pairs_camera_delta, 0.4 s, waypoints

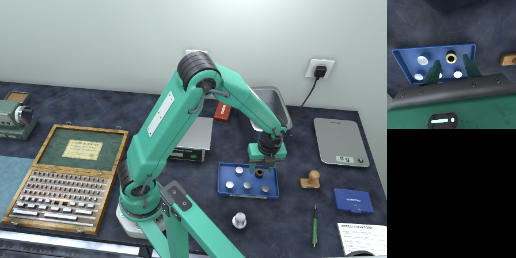R 228 135 1013, 0 65 76, 100 -6 5, 53. Camera 1805, 0 -65 -76

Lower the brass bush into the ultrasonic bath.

position x=-1 y=+15 z=+19
